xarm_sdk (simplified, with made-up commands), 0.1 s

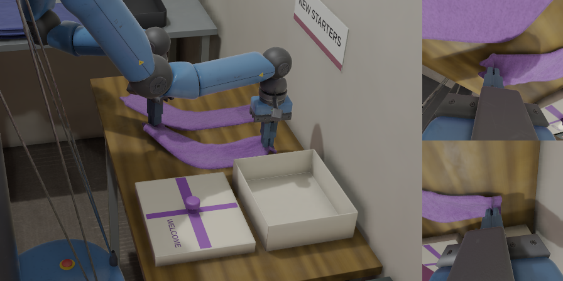R 575 -169 852, 0 0 -100, 99 -12 0, 4. L 329 7 852, 0 0 -100, 43 -90 0, 2. Base. Camera -109 -1507 1842, 31 77 -56, 94 -34 4
right.set_servo_cartesian([575.4, -169.3, 851.6, -179.8, -0.2, 83.3])
right.set_gripper_position(39)
left.set_servo_cartesian([329.0, 6.5, 852.3, -179.8, 0.1, 25.2])
left.set_gripper_position(18)
base.move(0.0, 0.0, 0.0)

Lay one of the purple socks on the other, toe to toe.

right.set_servo_cartesian([577.3, -134.5, 883.3, -179.8, -0.2, 84.3])
right.set_gripper_position(55)
left.set_servo_cartesian([327.8, 38.1, 884.0, -179.8, 0.1, 25.7])
left.set_gripper_position(46)
base.move(0.0, 0.1, 0.0)
